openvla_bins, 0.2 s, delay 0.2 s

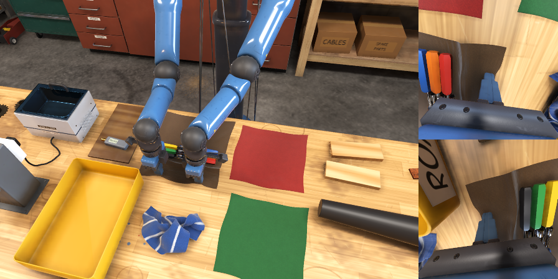R -184 113 1080, 4 63 77, 25 -76 60, 0. L -37 138 1052, 4 62 78, -25 76 -60, 0. Camera 1799, -4 -62 -78

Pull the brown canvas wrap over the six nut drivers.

128 125 125 128 128 128 0 128 126 125 128 128 128 0
